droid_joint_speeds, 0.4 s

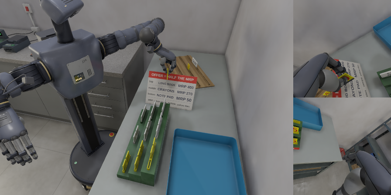R joints 116 94 -80 137 85 -93 52, 370 -359 1155, 0 0 -100, 98 -17 0, 96, tips 15 -12 123, 21 106 124, 4 106 125, -13 107 122, -28 104 102. L joints 115 73 -93 136 70 -106 95, 421 331 1124, 3 2 -100, -77 -64 -4, 0, tips 15 -39 124, 23 -53 126, 6 -53 125, -10 -42 56, -22 -42 51. Torso joints 712. Base. Camera 884 -344 1641, -51 55 -66, 74 67 -1

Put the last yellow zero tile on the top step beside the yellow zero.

[0.00, 0.00, 0.00, 0.00, 0.00, 0.00, 0.00, 0.00, 0.000, 0.000, 0.000, 0.000, 0.000, 0.000, 0.000, 0.000, 0.000, 0.000, 0.000, 0.000, 0.000, 0.000, 0.000, -0.01, -0.85, -0.05, -0.40, 0.12, -0.01, 0.39, 1.00, 0.000, 0.000, 0.000, 0.000, 0.000, 0.000, 0.000, 0.000, 0.000, 0.000, 0.000, 0.000, 0.000, 0.000, 0.000, -0.001, 0.000, 0.000, 0.000]
